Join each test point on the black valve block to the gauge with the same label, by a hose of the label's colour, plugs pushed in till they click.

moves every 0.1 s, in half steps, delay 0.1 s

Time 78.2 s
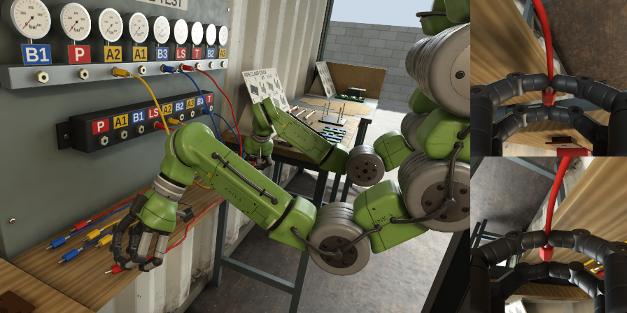C521 R528604504497586551400499495000t519493631i518507631m482506632r482495632e597575451 L461604368459586469561501421000t518509631i518493631m482494631r482505631e552576363

R577470455504474497500t500514490i500480485m500478483r500521483 L592470481496530503500t501486490i500521485m500521484r500479484
R562450463504470497500 L583450501498534502500
R543432474502468500500 L569432519498536500500
R522420485502466500500 L549416536498538500500
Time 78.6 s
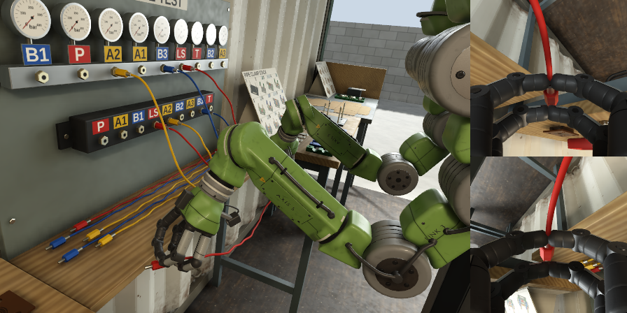C521 R542596495486584552403500475000t519493631i518507631m482506632r482495632e616577444 L479596366451584478542501409000t519508630i518493631m482494631r482505631e573579356

R507416495502466500500 L532408544498536502500
R494418501502466500500 L516402546499534504500
R487424506502468502500t500510493i500484489m500483488r500517488 L506398542499532506500
R483434510504472501500t500506496i500490494m500488493r500512493 L495394537499528508500
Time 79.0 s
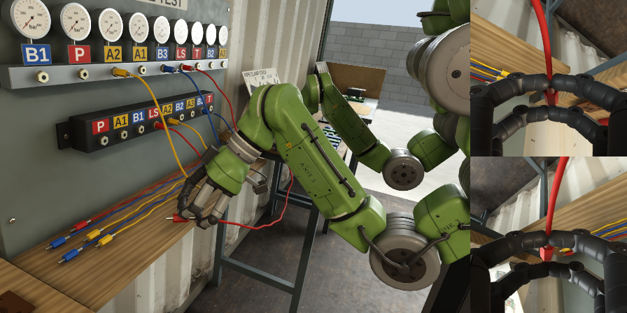C521 R542579494473584548413500452000t519493631i518507631m482506632r482495632e618573444 L485577375444583490517500402000t519508630i518493631m482494631r482505631e575574355

R480442513505474503500 L488394534499526508500t499488492i500518487m500519486r500481486
R478448513505476503500 L486396534501524510500t499492495i500513492m500514491r500486491
R476452513505476503500 L487400540501524510500t500494496i500510494m500511493r500489493
R476458513503478504500 L494410557503522510500
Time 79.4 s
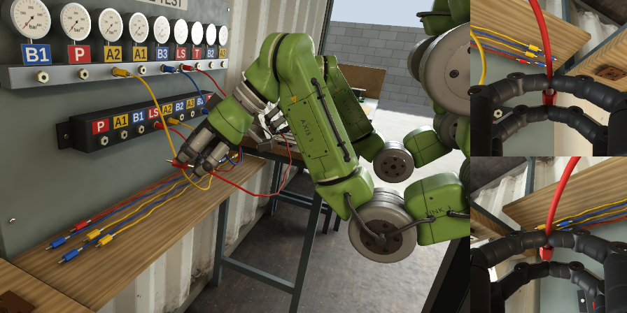C521 R537567497463582544423500436000t519493631i518507631m482506632r482495632e613569446 L483555383439579501499501400000t518508630i518493631m482494631r482505631e566566360

R475466511502480502500 L502422574503520508500
R477474509502482502500 L512438587505518505500t500493496i500511493m500512493r500488493
R479480507502484502500 L517448595507516505500
R483482506500486500500e489498508 L521456598506516503500e489468538
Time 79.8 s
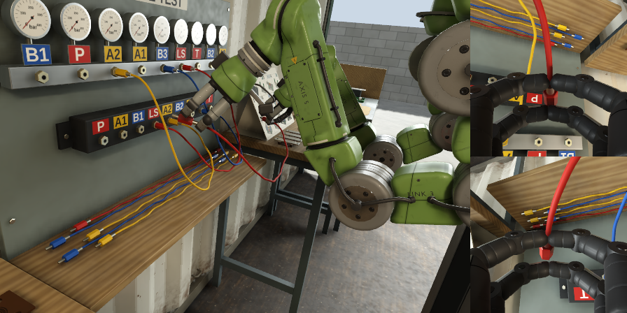C521 R531561499456581539433500426000t519493631i518507631m482506632r482495632e607566450 L483540400436576512485502401000t519509631i518493631m482494631r482505631e559556366

R482484504500488500500 L524462600506514503500t500492495i500513492m500514491r500486491
R484488502500488500500 L526468601506512501500t500490494i500515490m500516489r500484489
R484494502498488500500 L526474601506512501500t500489492i500517488m500518487r500482487
R484492502498488500500 L528474603506512501500t500488492i500519487m500520486r500480486
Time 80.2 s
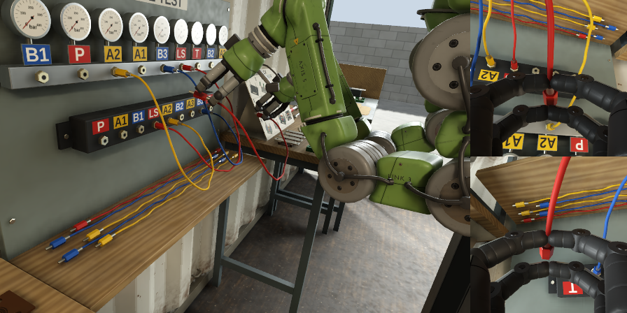C521 R527558500453581535440500420000t519493631i518507631m482506632r482495632e603564452 L487532422437575520476506403000t519508631i518493631m482494631r482505631e556550375

R484492502500488500500 L528476603506512501500t500487491i500521485m500521484r500479484
R484492500500490500500 L528476603508512501500
R484492502500490500500 L526476603508512501500
R482492502500490498500 L524476604506512499500
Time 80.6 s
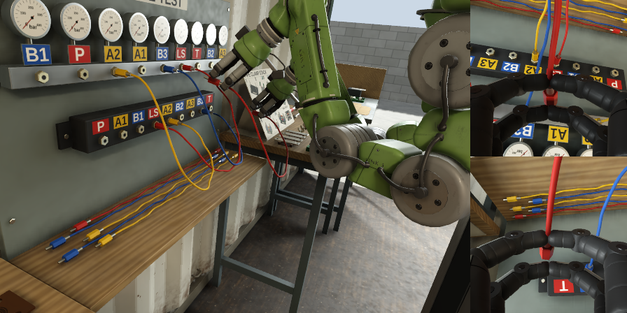C521 R523557500450581531447500415000t519493631i518507631m482506632r482495632e600563454 L493527444438573528468509406000t519508631i518493631m482494631r482505631e555545387

R478494505500490498500 L524478604506512499500
R475496505498490500500 L520480600506512499500
R471498508498490500500 L515482593506510497500
R456500516500492498500 L501484579503510495500
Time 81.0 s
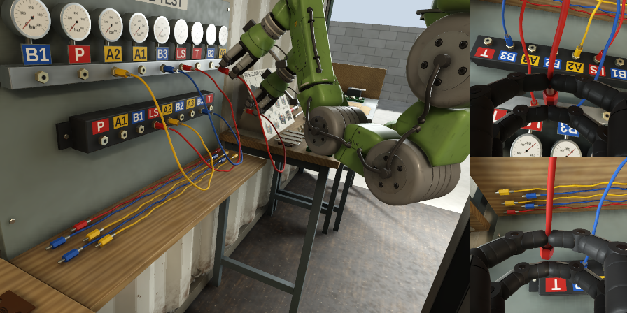C521 R518556502449582526453499411000t519493631i518507631m482506632r482495632e596561457 L497523466441573535461512409000t519508631i518493631m482494631r482505631e554540401

R442506522500494498500 L488490562501508492500
R433510525500496500500t500507495i500488493m500487492r500513492 L471498540498506488500
R433512527500496500500t500509494i500487491m500485490r500515490 L463504521496504486500
R441508524500496500500t500510493i500485489m500484488r500516488 L463504511496502488500
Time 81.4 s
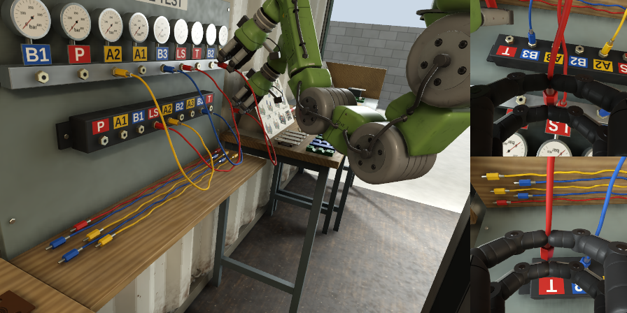C521 R506558507449583524457500410000t519493631i518507631m482506632r482495632e588558462 L494522479448577537458514411000t519508631i518493631m482494631r482505631e550532410

R454506518500496500500t500511492i500483488m500482487r500518487 L471502508497502490500t500488492i500519487m500520486r500481486
R475502507t500513491i500481486m500480485r500520485 L486500504t500492495i500513492m500514491r500486491
Rt500514490i500479485m500478484r500522484 Lt500494496i500510493m500512493r500488493
Rt500512492i500481487m500480486r500520486
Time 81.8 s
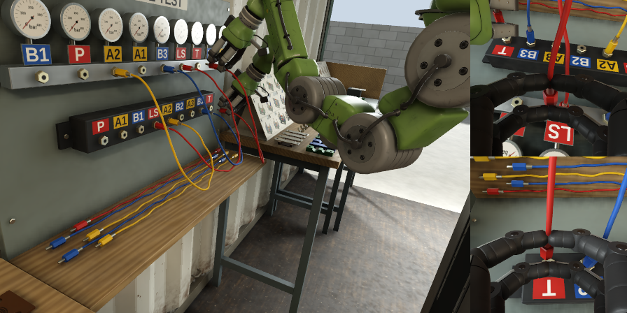C521 R497560511450583522459500409000t519493631i518507631m482506632r482495632e581556466 L489523481453581535457514411000t519509631i518493631m482494631r482505631e544527412

Rt500508495i500487492m500486491r500514491 L501498496
Rt500506496i500489494m500488493r500512493
hold
L499498496
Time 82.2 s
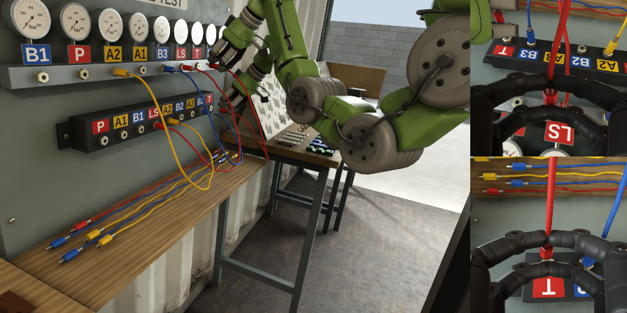C521 R497560511449583522459500409000t519493631i518507631m482506632r482495632e581556466 L489523481453581536457515411000t519509631i518493631m482494631r482505631e544528412

L499498494
hold
hold
hold
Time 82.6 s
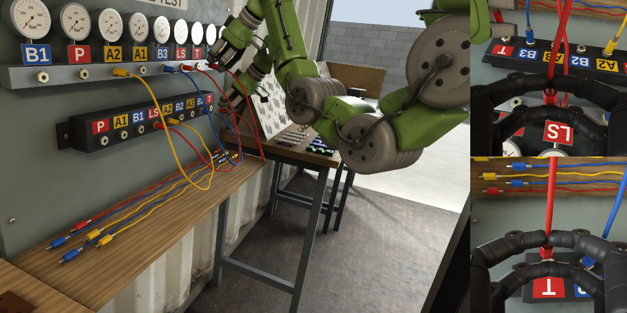C521 R497560511449583522459500409000t519493631i518507631m482506632r482495632e581556466 L489523481453581536457515411000t519509631i518493631m482494631r482505631e544528412

hold
hold
hold
hold
